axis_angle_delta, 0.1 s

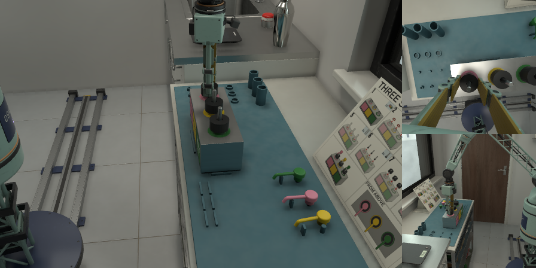R 771 -99 162, 1 0 -100, -43 -90 0, 55. Base. Camera 413 -1088 716, 26 77 -58, 95 -31 0

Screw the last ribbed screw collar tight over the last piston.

position: -0.1 0.0 0.0; rotation: 0.03 0.02 -1.00 20.0; gripper: 4.9
base: 0.0 0.0 0.0
